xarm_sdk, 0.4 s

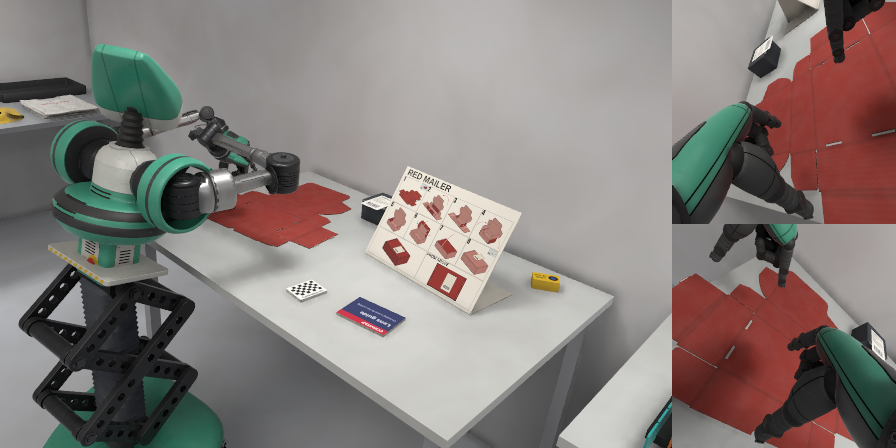R 486 59 128, 0 0 -100, 100 0 0, 72, tips 15 -12 123, 15 105 124, 6 44 74, -10 40 66, -21 39 60. L 633 176 124, 16 -7 -98, -36 93 -12, 71, tips 15 12 123, 15 -104 124, 6 -44 74, -10 -40 66, -21 -39 60. Base. Camera -775 -1327 858, 73 55 -42, 62 -78 6
right.set_servo_cartesian([485.6, 58.9, 128.2, 180.0, 0.0, 90.1])
right.set_gripper_position(636)
right.move_thumb(15.1, -12.3, 123.0)
right.move_index(15.0, 105.4, 123.7)
right.move_middle(6.0, 43.7, 74.3)
right.move_ring(-9.7, 40.4, 66.3)
right.move_little(-20.9, 38.7, 60.1)
left.set_servo_cartesian([633.0, 176.3, 123.6, -172.8, 7.0, -158.0])
left.set_gripper_position(628)
left.move_thumb(15.1, 12.3, 123.0)
left.move_index(15.2, -103.7, 124.4)
left.move_middle(6.0, -43.6, 74.2)
left.move_ring(-9.7, -39.8, 66.3)
left.move_little(-20.9, -38.7, 60.1)
base.move(0.0, 0.0, 0.0)

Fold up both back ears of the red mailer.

right.set_servo_cartesian([485.6, 58.9, 128.0, 180.0, 0.0, 90.1])
right.set_gripper_position(638)
right.move_thumb(14.9, -12.0, 123.1)
right.move_index(14.8, 105.7, 124.2)
right.move_middle(6.0, 43.7, 74.1)
right.move_ring(-9.8, 40.6, 66.6)
right.move_little(-20.7, 38.7, 60.1)
left.set_servo_cartesian([642.3, 179.9, 124.7, -173.4, 8.7, -158.6])
left.set_gripper_position(629)
left.move_thumb(15.0, 11.9, 123.1)
left.move_index(15.1, -105.7, 124.2)
left.move_middle(6.1, -43.5, 74.1)
left.move_ring(-9.8, -40.1, 66.3)
left.move_little(-20.7, -38.7, 60.1)
base.move(0.2, 0.1, 0.0)
